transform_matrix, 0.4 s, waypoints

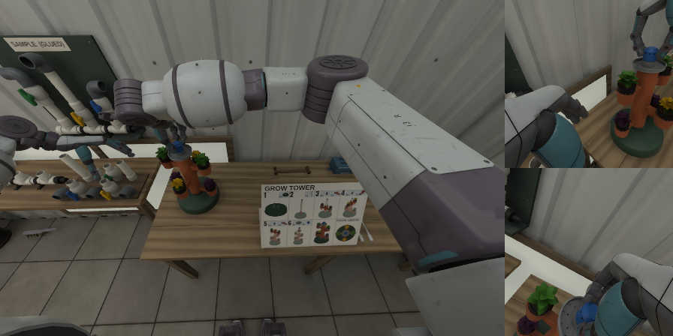R 628 268 367, -1 1 -100, 100 -9 -1, 29, tips 22 33 153, 30 83 154, 5 83 154. L 613 540 283, -21 -37 -90, -87 50 0, 119, tips 22 14 152, 30 -130 154, 6 -130 154. Base. Camera 132 -2 786, 66 -2 -75, -4 -100 0
right matrix: 0.092 0.996 -0.007 0.628 0.996 -0.092 0.013 0.268 0.012 -0.009 -1.000 0.367; gripper: 0.029; thumb: 0.022 0.033 0.153; index: 0.030 0.083 0.154; middle: 0.005 0.083 0.154
left matrix: -0.453 -0.865 -0.214 0.613 -0.780 0.501 -0.374 0.540 0.431 -0.003 -0.902 0.283; gripper: 0.119; thumb: 0.022 0.014 0.152; index: 0.030 -0.130 0.154; middle: 0.006 -0.130 0.154
base: 0.000 0.000 0.000

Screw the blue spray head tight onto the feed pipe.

right matrix: 0.830 0.557 -0.001 0.631 0.557 -0.830 -0.002 0.265 -0.002 0.001 -1.000 0.367; gripper: 0.014; thumb: 0.023 0.055 0.147; index: 0.030 0.071 0.151; middle: 0.006 0.077 0.152
left matrix: -0.453 -0.866 -0.214 0.613 -0.780 0.501 -0.375 0.540 0.432 -0.002 -0.902 0.282
